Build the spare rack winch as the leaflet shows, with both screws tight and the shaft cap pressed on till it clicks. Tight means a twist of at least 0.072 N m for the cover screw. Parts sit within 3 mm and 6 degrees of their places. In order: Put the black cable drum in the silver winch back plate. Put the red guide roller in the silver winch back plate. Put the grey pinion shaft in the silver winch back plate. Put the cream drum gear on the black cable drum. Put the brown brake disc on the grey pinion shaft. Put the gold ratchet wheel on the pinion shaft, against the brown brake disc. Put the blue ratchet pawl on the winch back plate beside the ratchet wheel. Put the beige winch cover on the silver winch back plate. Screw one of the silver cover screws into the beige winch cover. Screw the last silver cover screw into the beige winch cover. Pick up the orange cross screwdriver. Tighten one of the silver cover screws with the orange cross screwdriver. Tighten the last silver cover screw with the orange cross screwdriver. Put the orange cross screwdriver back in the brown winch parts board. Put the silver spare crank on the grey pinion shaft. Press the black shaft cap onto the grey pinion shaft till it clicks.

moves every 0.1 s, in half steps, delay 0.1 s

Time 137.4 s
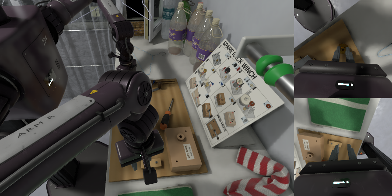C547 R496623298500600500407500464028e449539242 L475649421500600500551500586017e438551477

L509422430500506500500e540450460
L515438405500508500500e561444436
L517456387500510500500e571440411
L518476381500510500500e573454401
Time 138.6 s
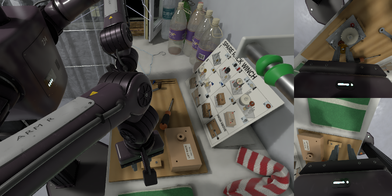C547 R496624297500600500407500465028e449539243 L485630361500600500564500577017e467534428

L498498498
hold
hold
hold
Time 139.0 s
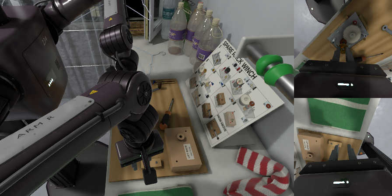C547 R496623297500600500407500464028e449539243 L485630359500600500564500577017e468534427

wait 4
L497498503
hold
hold
hold
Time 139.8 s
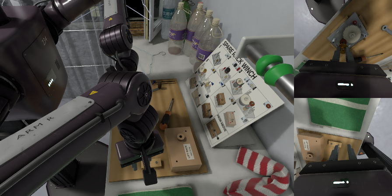C547 R496623297500600500407500464028e449539243 L485630359500600500564500577017e468534427

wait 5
L498500502
L497504503
L497506503500502498500
L498508502
L498510502
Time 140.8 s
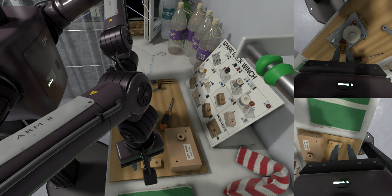C547 R496623297500600500407500464028e449539243 L485631359501600500565500576017e468534427

L497510503
L497510503
L498510502
L498508502
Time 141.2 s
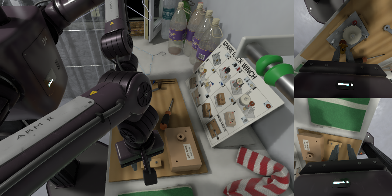C547 R496623297500600500407500464028e449539243 L485634359501600500565500576017e469536426

L498508502
L498510502
L498510502500500500500
L498510502
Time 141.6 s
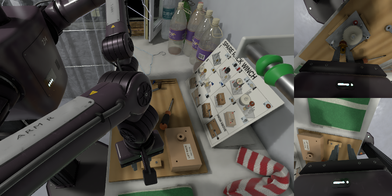C547 R496623297500600500407500464028e449539243 L485636359501600500565499576017e469537426

L498508502
L500508502
L500510502
L498510502
